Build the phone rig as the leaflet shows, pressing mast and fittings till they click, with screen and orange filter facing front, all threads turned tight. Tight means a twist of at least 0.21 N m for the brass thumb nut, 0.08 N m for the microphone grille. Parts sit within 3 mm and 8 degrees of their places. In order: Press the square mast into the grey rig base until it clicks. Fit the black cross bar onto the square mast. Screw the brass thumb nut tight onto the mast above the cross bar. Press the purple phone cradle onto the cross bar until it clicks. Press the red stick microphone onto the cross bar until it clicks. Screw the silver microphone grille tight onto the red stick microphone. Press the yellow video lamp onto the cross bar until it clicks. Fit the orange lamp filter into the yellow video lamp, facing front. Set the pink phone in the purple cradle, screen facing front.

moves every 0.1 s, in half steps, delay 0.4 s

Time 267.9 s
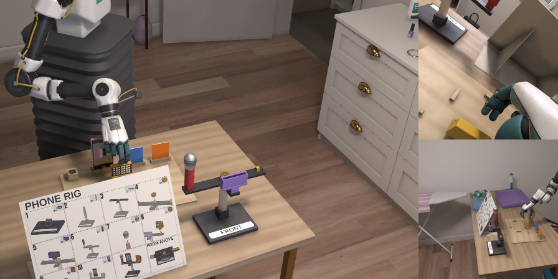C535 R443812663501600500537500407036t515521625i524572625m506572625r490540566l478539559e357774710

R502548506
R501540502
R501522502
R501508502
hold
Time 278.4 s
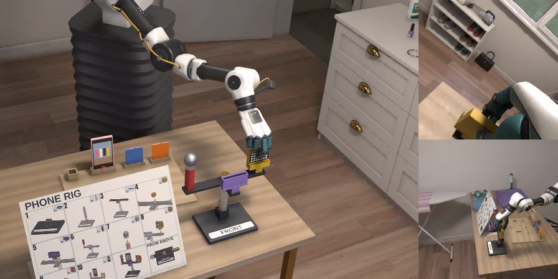C535 R552783637503600496550496413010t516535624i523560625m506559625r490543557l478542551e479745713

R499498503
R500490504
R500486504
R500486504
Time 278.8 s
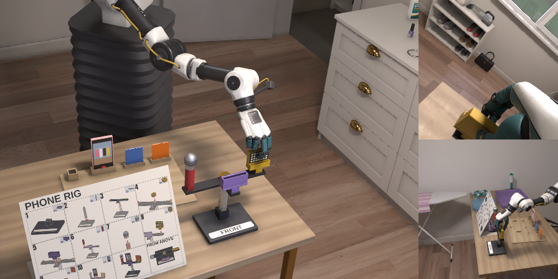C535 R551783637503600496549495413010t517535624i525560625m508559625r490543556l478542551e479744713

hold
R500486504
hold
R500488504t501526489i497489496m497487494
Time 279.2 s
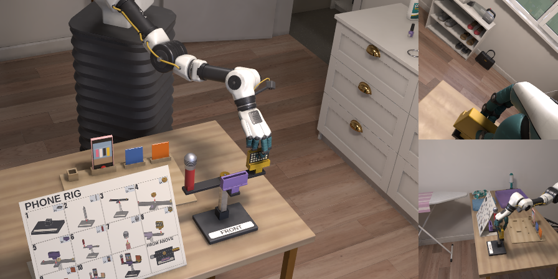C535 R551783637501600498549497413010t517535624i525560625m508559625r490543556l478542551e479745713

R500492504t500509497i499496499m499496498
R499496503t500499500i500501500m501501500
Rt500497500i501503500m501503500
R497492503t500496500i501505500m501505500
R497476503t499491500i500510500m500510500r500498504l500499503
R493454505i499506500m499508500r500499504
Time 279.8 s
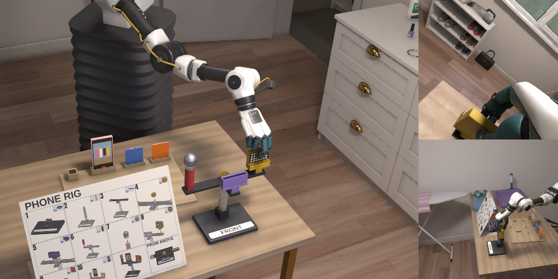C535 R551783637502600497550497413011t517534624i524561625m507559625r490543556l478542551e478745713

R485428512t499495500m498504500r500498507l501498506
R472416521501502502500l500499503
R448442539i499499500r500500504
R429478555501504502500r500500502l500500502
